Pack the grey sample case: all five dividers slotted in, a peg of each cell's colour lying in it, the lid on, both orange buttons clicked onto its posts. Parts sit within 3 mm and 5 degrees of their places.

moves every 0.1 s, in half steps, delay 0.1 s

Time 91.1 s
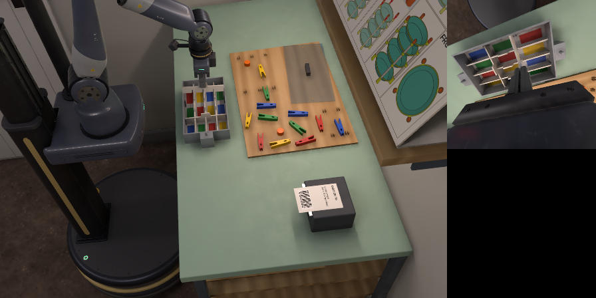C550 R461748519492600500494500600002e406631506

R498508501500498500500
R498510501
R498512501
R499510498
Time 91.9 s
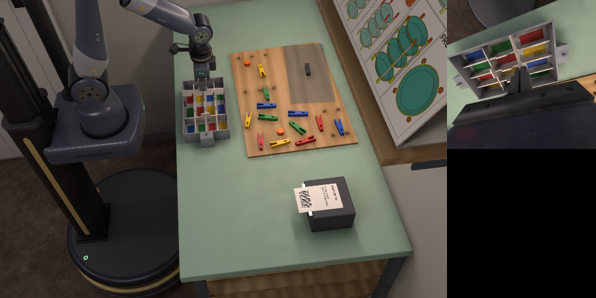C550 R461752520492600500493500600002e409632506

R504500499
R502502499499500498500
R501504497500500494500
R499506498501500491500
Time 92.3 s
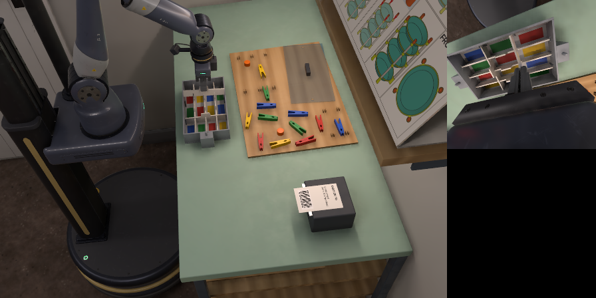C550 R462752520492600499493500600002e410632507

R499506498501500491500
R499508498499500492500
R499510498
R499510498501500497500
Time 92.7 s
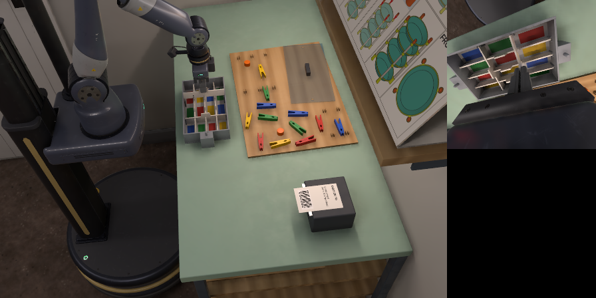C550 R461754520498600499493500600002e408631506

R497510499
R497510499
R498510501
R500510500
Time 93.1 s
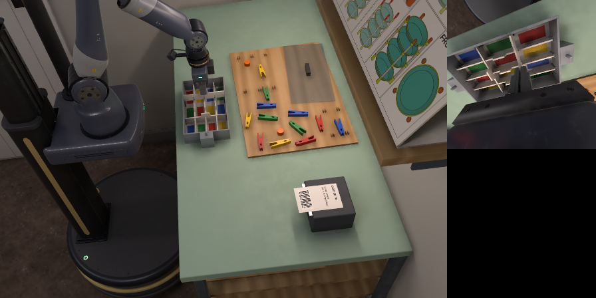C550 R461756520499600500493500600002e410632507

R499512498
R499510498
R499508498
R499510498
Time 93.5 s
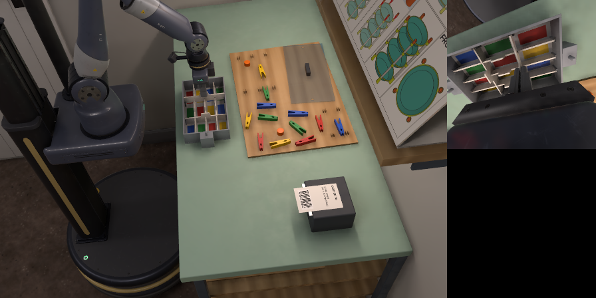C550 R461759520499600500493500600002e412633507

R499510498
R499510498
R497510499
R499510498
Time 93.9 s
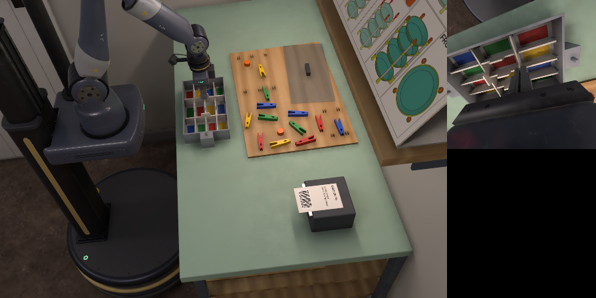C550 R461761520499600500493500600002e414633508

R499508498
hold
hold
R499502498500500500510
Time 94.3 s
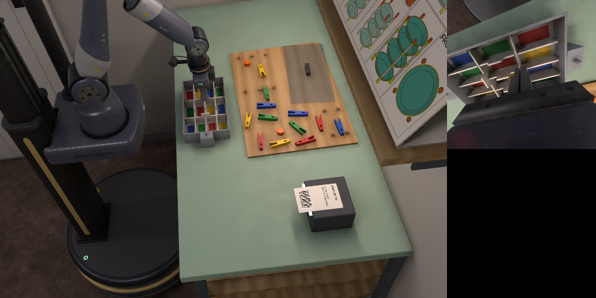C550 R461763520499600500493500600002e415634508

hold
hold
hold
hold
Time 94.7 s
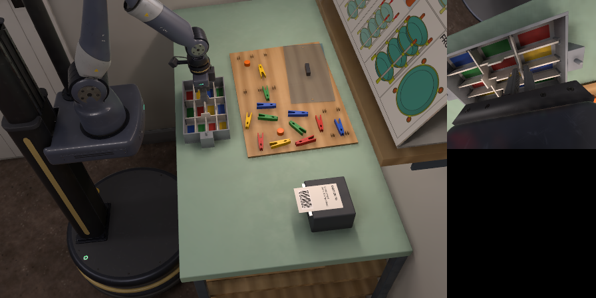C550 R461763520499600500493500600012e415634508

hold
R502484499
R508470497
R529458487500504500500
R555454476500510500506
R577464467500512500500
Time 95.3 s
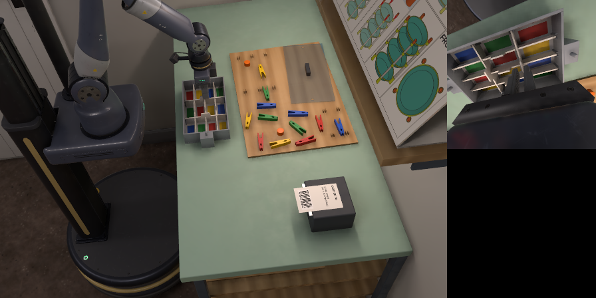C550 R464757519499600500494500600012e412633507

R592478462500514500500
R598488460500514500500
R598494460499514498500
R596498460499516498500
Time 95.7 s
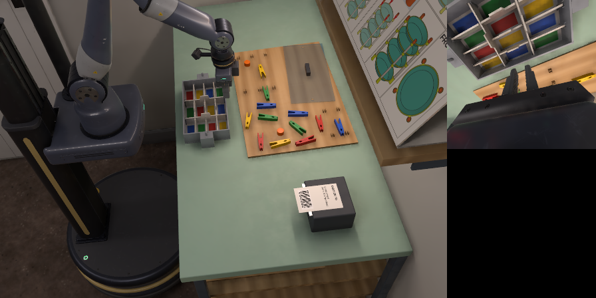C550 R483752511499600500504500600018e421636504

R598500460499516498500
R596504460499514498500
R592508462499514498500
R585518465499514498500
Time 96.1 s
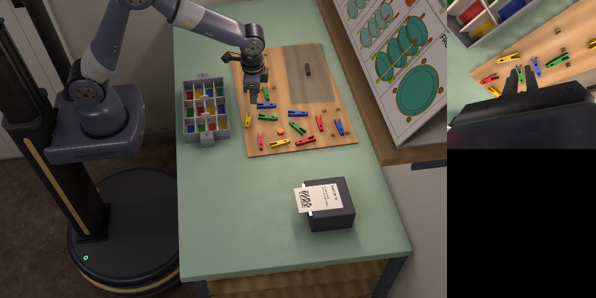C550 R502752503499600500514500599018e435645501

R574530471500512500500
R548534480
R520528491499502498500
R505514496
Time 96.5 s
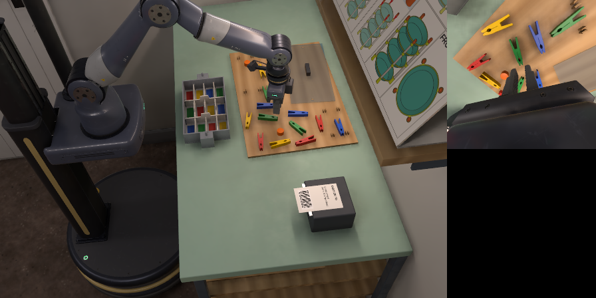C550 R521758496499600500524500597018e448657498

hold
hold
hold
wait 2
R496498501
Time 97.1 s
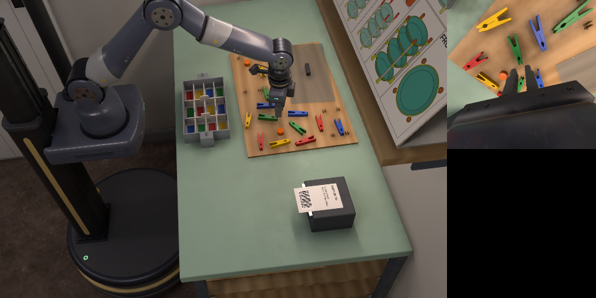C550 R521760495500600500524500597018e449658497

hold
hold
hold
R497506499
R497514499502502499500
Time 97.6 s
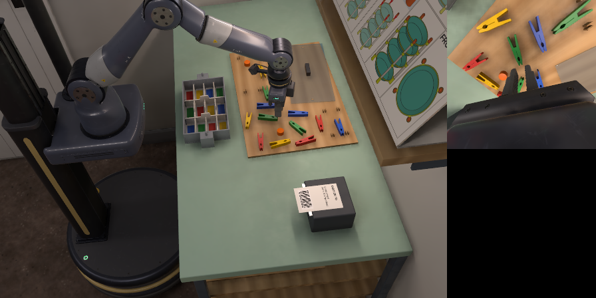C550 R521760496500600500524500597018e449658498

R499524498
R500528500
R498526501
R497518499
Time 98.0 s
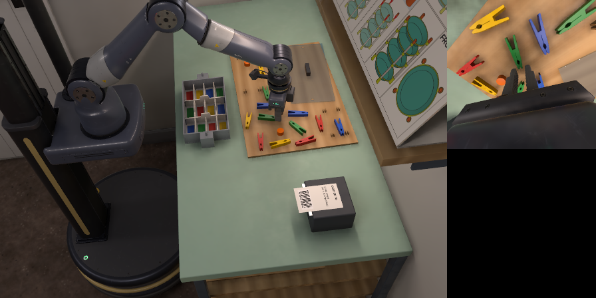C550 R521766496500600500525500597018e450660497

hold
R497500499
R498498501500500500497
hold
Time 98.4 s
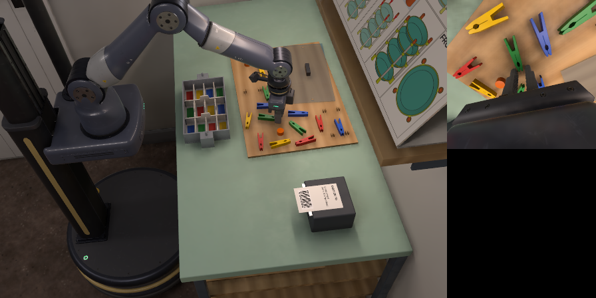C550 R521767496500600500525500597018e451661497

R497498499500500500497
hold
R499498498499500498497
hold
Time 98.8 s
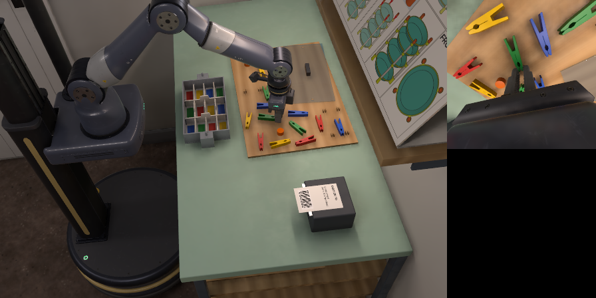C550 R521767496500600500525500597011e451661497

R498498501500500500500
hold
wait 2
R497484499
R496468500500502500500
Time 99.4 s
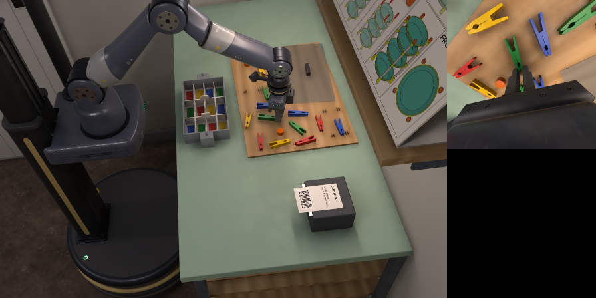C550 R521767496500600500525500597010e451661497

R477452502499510496500
R455444504497520492500
R436452506496532489500
R424468507496540489500
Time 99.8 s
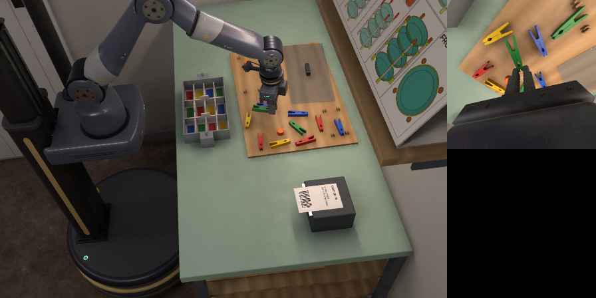C550 R515757496504600498535500594010e444653498

R420480508496540489500
R417486507493540488500
R415488508491540488500
R415490508490542491500
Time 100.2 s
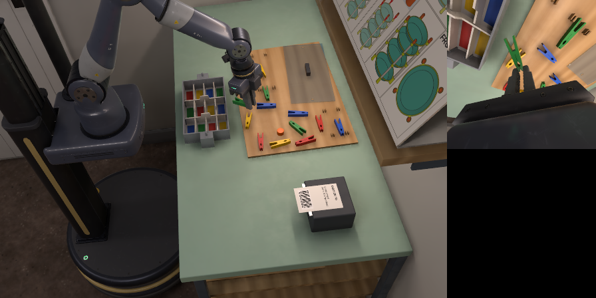C550 R497753498512599491562499578010e428640501

R417492505490542491500
R417492505490540491500
R417492505489540493500
R417492505487542494500
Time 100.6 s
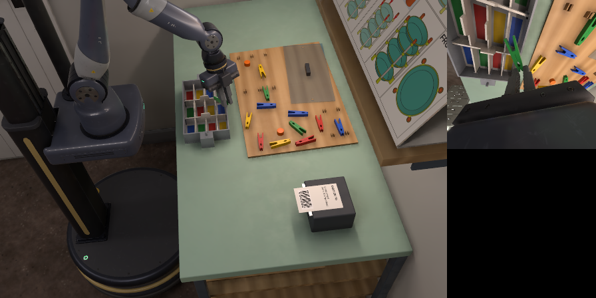C550 R479751500515597479583499556010e414633504

R415492506487542494500
R413492506488542496500
R416494503489540498500
R422498503489536498500
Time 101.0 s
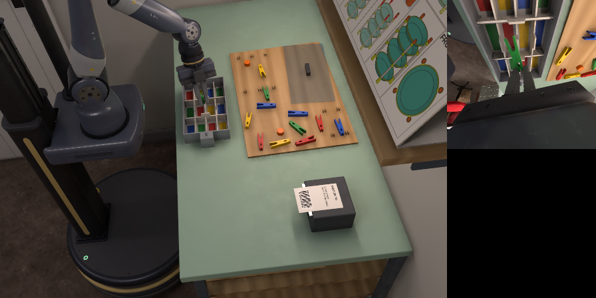C550 R460749501511593465596499528010e403630506

R442502504491528499500
R465502502494518500500
R483502500498510501500
hold
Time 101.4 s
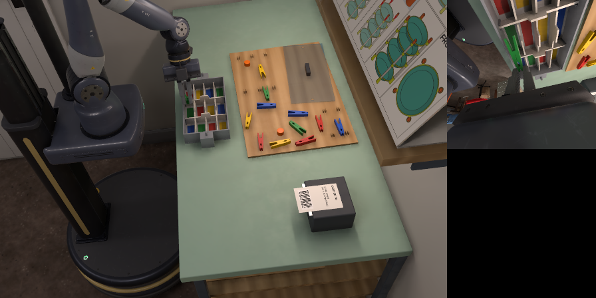C550 R450749502505591458599499510010e399629507

hold
hold
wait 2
R500502500
hold
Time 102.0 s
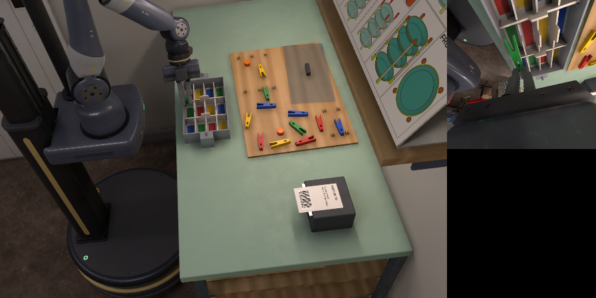C550 R449749502505591459600499510010e399629507

hold
hold
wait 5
R502506499498500501500
R502516499
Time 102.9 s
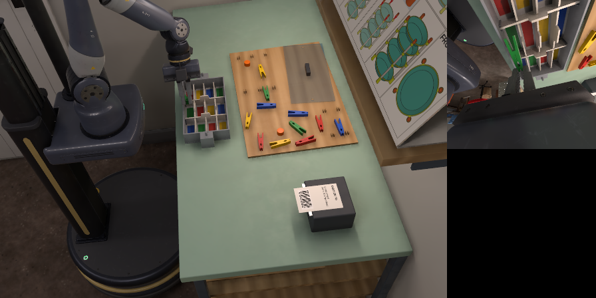C550 R450750502505591458600499510010e399629507

R500528500
R498538501499500503500
R500536500
R501530497500500500500
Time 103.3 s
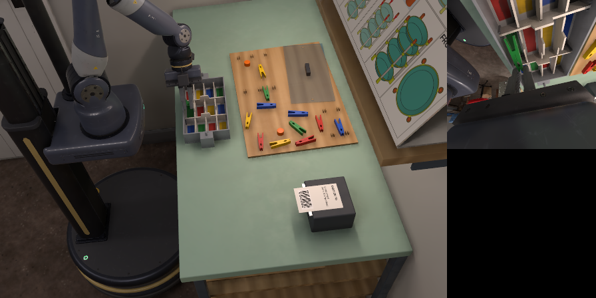C550 R450757502504590457600501510010e406631510

R499522498
R497516499500500500503
hold
R500502500
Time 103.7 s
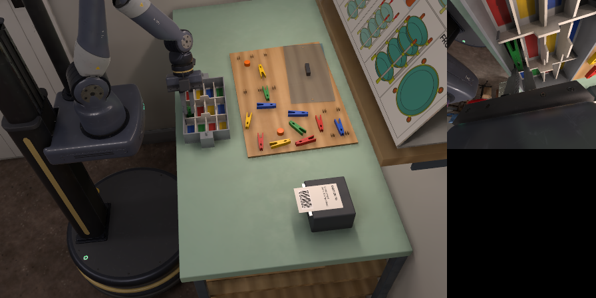C550 R450761502504590457600501510013e411633512

hold
hold
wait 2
R500488500
R502472499502500499500
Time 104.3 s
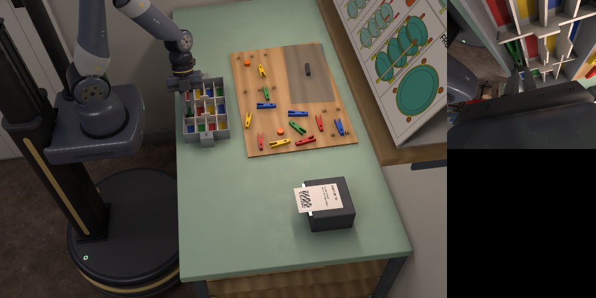C550 R450761502504590457600501510013e411633512

R509450495504502500500
R522432490506504500504
R547438483513508500500
R569454474520512501500
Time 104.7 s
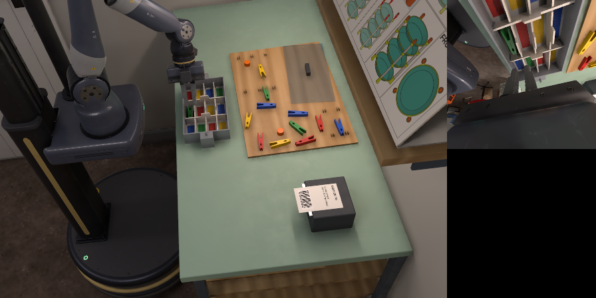C550 R453749501503592461600500507017e402630508

R586474468524514502500
R592488466523514500500
R593498468525514497500
R591506469525514497500
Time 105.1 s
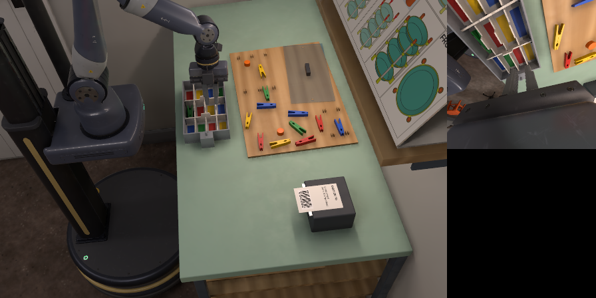C550 R472744495499597478600500497017e408631503

R589518469525514497500
R585532471522514496500
R564550477518512496500
R545562483512508498500
